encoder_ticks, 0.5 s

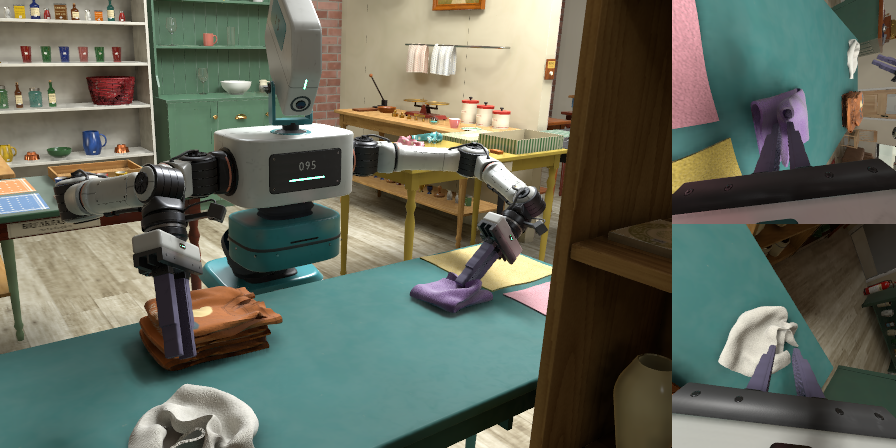R joints 91 70 -76 86 -108 74 -29, 605 -502 910, 57 -13 -81, 55 -68 49, 30. L joints 86 65 -95 87 -41 68 8, 478 220 813, -1 -76 -64, -1 -64 76, 12. Torso joints 211. Base. Camera 1396 -782 1350, -79 55 -29, 57 82 2
3085,2845,1183,3023,821,2885,1721,30,3029,2786,970,3043,1578,2822,2140,12,211,0,0,2048

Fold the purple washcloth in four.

3085,2844,1183,3023,821,2886,1720,30,3032,2791,971,3041,1578,2832,2140,9,211,0,0,2048
